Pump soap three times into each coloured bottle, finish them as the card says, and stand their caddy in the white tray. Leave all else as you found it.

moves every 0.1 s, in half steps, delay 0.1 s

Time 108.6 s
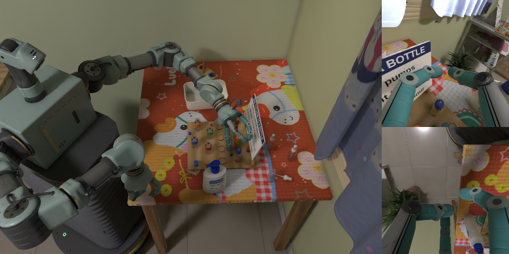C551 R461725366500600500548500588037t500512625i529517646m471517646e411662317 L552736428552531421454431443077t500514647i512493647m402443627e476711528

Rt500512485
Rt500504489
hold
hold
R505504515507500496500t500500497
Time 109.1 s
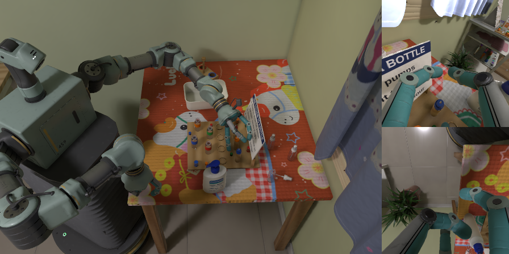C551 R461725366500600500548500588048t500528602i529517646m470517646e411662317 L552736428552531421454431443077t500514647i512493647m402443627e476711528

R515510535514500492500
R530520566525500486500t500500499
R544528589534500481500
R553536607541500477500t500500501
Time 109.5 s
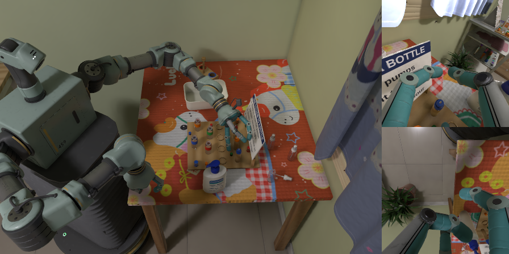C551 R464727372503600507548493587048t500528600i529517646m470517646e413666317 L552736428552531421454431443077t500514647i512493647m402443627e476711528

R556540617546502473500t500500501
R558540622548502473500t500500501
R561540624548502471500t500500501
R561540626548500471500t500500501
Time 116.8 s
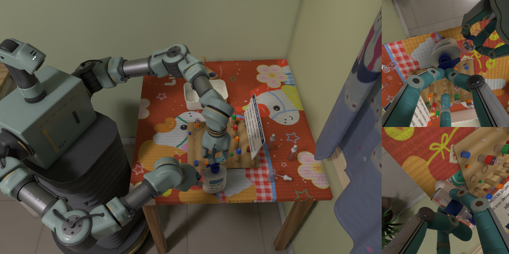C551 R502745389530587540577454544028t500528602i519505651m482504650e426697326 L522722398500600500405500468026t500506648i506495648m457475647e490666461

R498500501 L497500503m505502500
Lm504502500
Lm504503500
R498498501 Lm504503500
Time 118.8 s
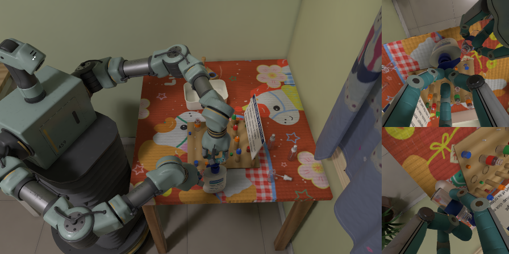C551 R504745390526589538578458546028t500528602i519505651m482504650e430695331 L522725398500600500405500468008t500506648i506495648m480489647e491668462

R508490506493498511500 L499514502m505502500
L496506501m505502500
Lm505503500
Lm505503500
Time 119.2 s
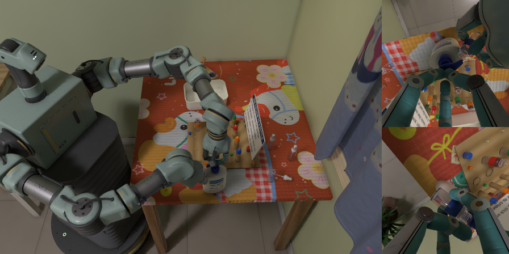C551 R505744391520592535580465549028t500528602i519505651m482504650e432692335 L522727399500600500405500468005t500506648i506495648m486491647e491669462

Lt500499499m505503500
Lm505503500
Lm505503500
R495494497 Lm505503500
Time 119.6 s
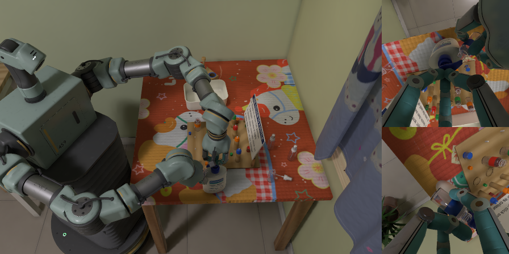C551 R505744391520592534580465549028t500528602i519505651m482504650e432692335 L522727398500600500405500468001t500506647i506495648m491494647e491669462

R495492497 Lt500499499i498502499m504503499
Lt500492496i490507494m509506494
Lt500482489i477514483m521513484
Lt500473482i467520470m531518472
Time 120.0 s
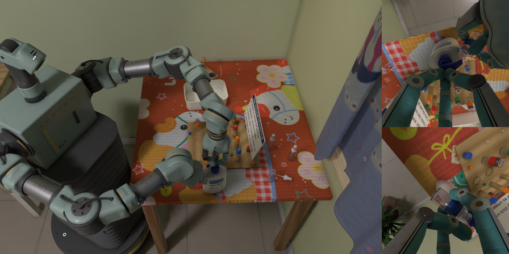C551 R505743390520592534580465549028t500528602i519505651m482504650e432691335 L522727399500600500405500468000t500507647i506495648m493496648e491669462

Lt500472480i467520468m531518470
Lm531518471
hold
Lt500476483i471518472m528516475
R496496499 Lt500483488i477514481m521512483
R495496497 Lt500489493i485510489m514507490
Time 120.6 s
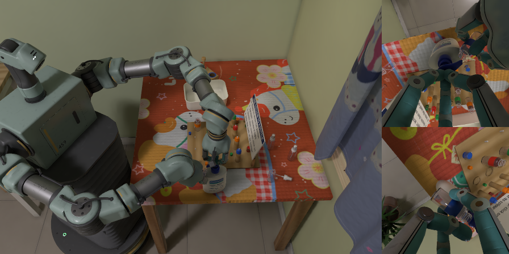C551 R505743390520592534580465549028t500528602i519505651m482504650e432691335 L522727398500600500405500468000t500505646i504496647m494497646e491669462

Lt500496497i493505495m506502496
Lt500499498i497502497m502500498
hold
hold
Li496502498
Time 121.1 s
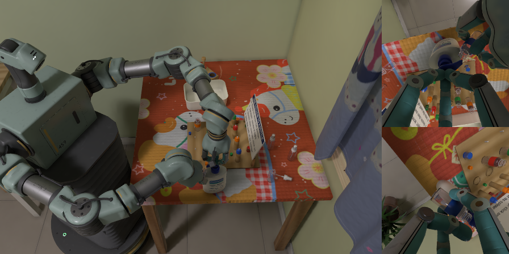C551 R505743390520592534580465549028t500528602i519505651m482504650e432691334 L522727398500600500405500468000t500507646i505495646m492496646e491669462

hold
R496494501 L498500499
R496490501 L498504499t500501501i500500501m501500501
L498508499
R498496499 L496512499t500500501
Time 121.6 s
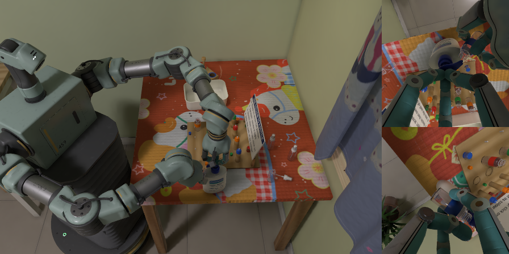C551 R505743390520592534580465549028t500528602i519505651m482504650e432691334 L522728398500600500405500468000t500507646i505495647m492495646e491670462

R498500499 L496518501t500499500i499501500m503501500
R498502499 L498522501t500498498i494504496m506503497
R498502501 L498524501t500487492i481512486m518510487
R498502501 L496526499t500478484i471518473m529516475
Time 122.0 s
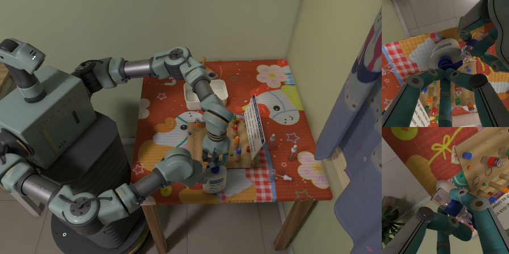C551 R505742390520592534580465549028t500528602i519505651m482504650e432691335 L522729398501600500405500468000t500507646i505495647m493496646e492671462

L496528499t500476483i469519470m531517472
R498500499 L496530501
Li470519472m530516474
L496522501t500477485
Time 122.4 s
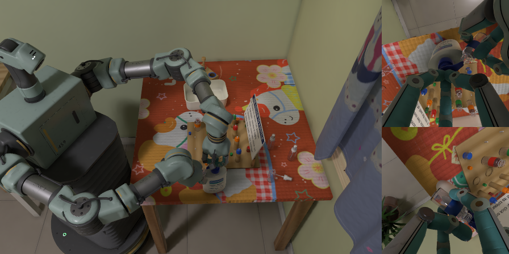C551 R504743390520592534580465549028t500528602i519505651m482504650e432691335 L522731398501600499405501468000t500505644i504496645m494497645e492672462

R499496498 L496506501
R500492500 L496488501
L496476501t500477484m530517474
R498492501 L496474501
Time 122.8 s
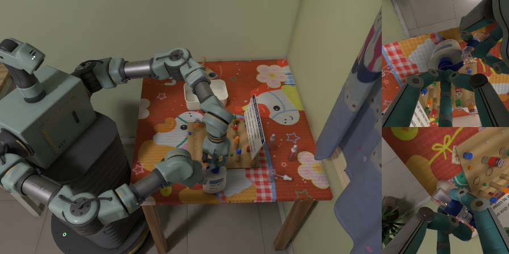C551 R505743390520592534580465549028t500528602i519505651m482504650e432691335 L522729398500600500405500468000t500505645i504496645m494497645e491670462

L496490501
L496504501i469520471
R496498499 L496514501
R496500499 L496516501
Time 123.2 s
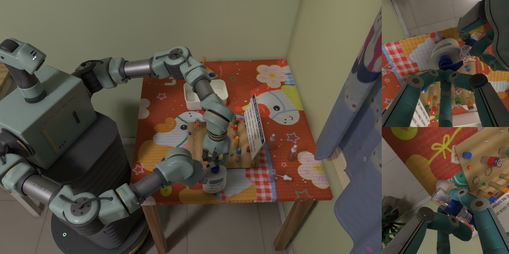C551 R505742390520592534580465549028t500528602i519505651m482504650e432691335 L522728398500600500405500468000t500505645i504496646m494497645e491670462

R496502501 L496520501
R498504501 L496522501
L496526501
L496528501
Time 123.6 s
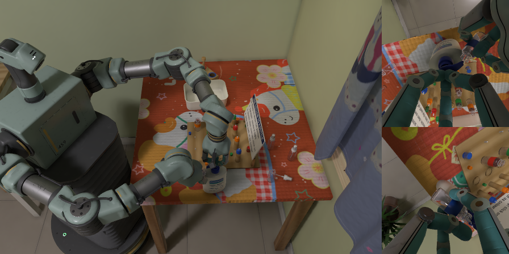C551 R505743390520592534580465549028t500528602i519505651m482504650e432691334 L522730398501600500405500468000t500505645i504496646m494497645e492671462

L496528501
hold
R498496499 L496508501
R499494498 L496490501
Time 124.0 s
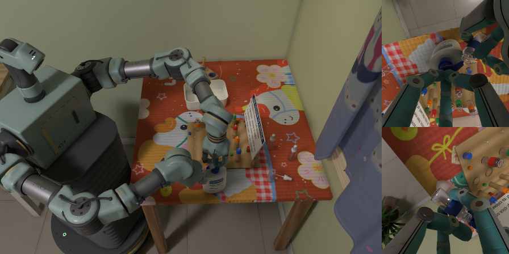C551 R504743390520592534580465549028t500528602i519505651m482504650e432691335 L522731398501600499405501468000t500505645i504496646m494497645e492671462

R499492498 L496478501
R498492501 L496474501
L496488501
L496504501
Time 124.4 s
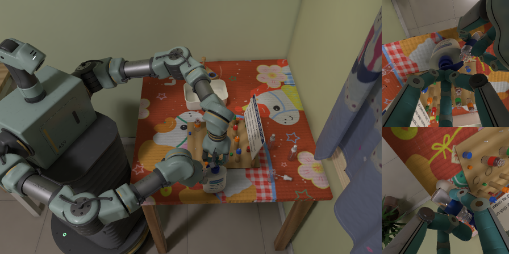C551 R505742390520592534580465549028t500528602i519505651m482504650e432691335 L522728398500600500405500468000t500505645i504496646m494498645e491669462

R496498499 L496514501
R496500499 L496516501
R498502499 L496520501
R498504501 L496522501
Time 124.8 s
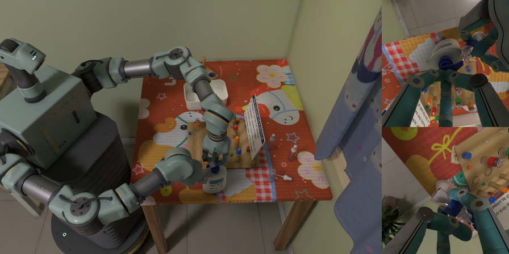C551 R504742390520592534580465549028t500528602i519505651m482504650e432691334 L522729398500600500405500468000t500505645i503496646m494498645e492670462

L496526501
L496528501t500482488i475516478m525513480
L496526501t500476484i470519471m531516473
L496524501
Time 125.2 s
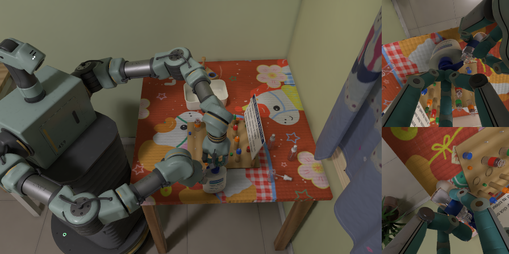C551 R505743390520592534580465549028t500528602i519505651m482504650e432691335 L522731398501600499405500468000t500505645i503496646m493498645e492671462

hold
R499500498
hold
hold
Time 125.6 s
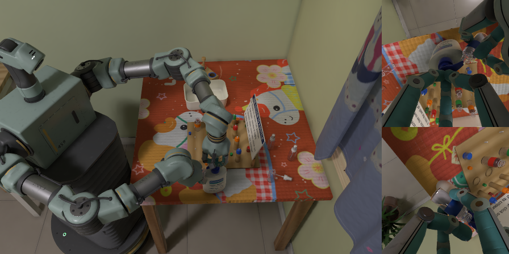C551 R504743390520592534580465549028t500528602i519505651m482504650e432692335 L522731398501600499405501468000t500505645i503496646m494497645e492671462

hold
hold
hold
hold
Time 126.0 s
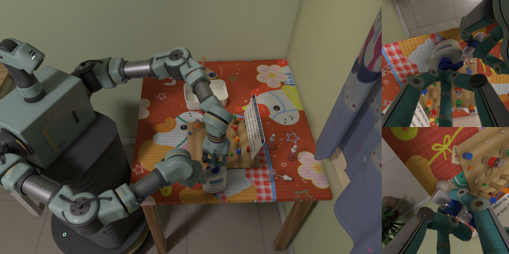C551 R504743390520592534580465549028t500528602i519505651m482504650e432692335 L522731398501600499405501468000t500505645i503496646m494497645e492671462

R502498499
hold
hold
hold
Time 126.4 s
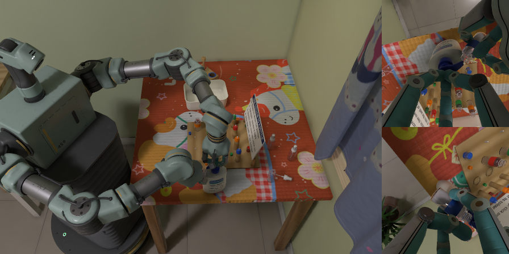C551 R505743390520592534580465549028t500528602i519505651m482504650e432692335 L522731398501600499405501468000t500505645i503496646m494497645e492671462

L496506501t500477484i470519472m530516474
L496490501t500486490i480514482m521511483
Re503518503 L496488501t500504498i500502495m502500496
Re503536503 L496492501t500517502i516493501m487491501e500500492
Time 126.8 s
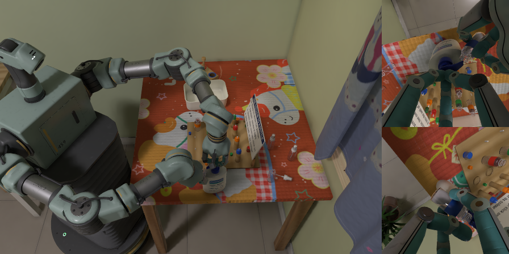C551 R505743390520592534580465549028t500528602i519505651m482504650e432692335 L522729398500600500405500468000t500506645i504496646m493498645e491670462

Re502554508 Lt500518502i517492501m486490502
Re503556511 Lt500517504m486491503
Re505558517 Lt500515504m492495502
Re504558520 Lt500513504i503498501
